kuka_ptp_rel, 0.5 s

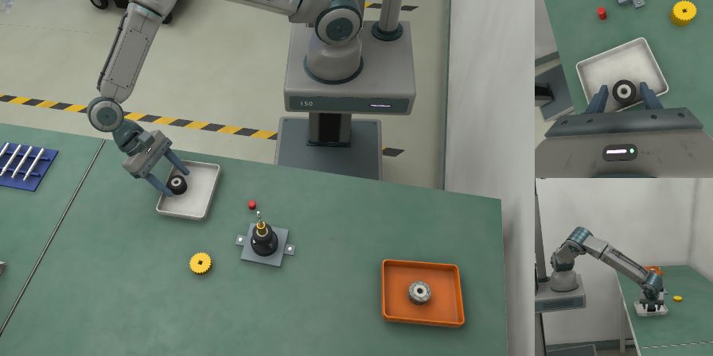R joints 80 58 45 82 -4 66 69, 471 -359 834, 23 55 -80, 92 -39 0, 58. Torso joints 445. Camera 994 -3 1702, -53 -13 -84, -11 99 -8

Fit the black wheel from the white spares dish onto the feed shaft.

PTP_REL {A1 -0.18, A2 0.48, A3 -0.33, A4 -0.04, A5 -0.06, A6 -0.36, A7 -0.32}
GRIP(17.7)
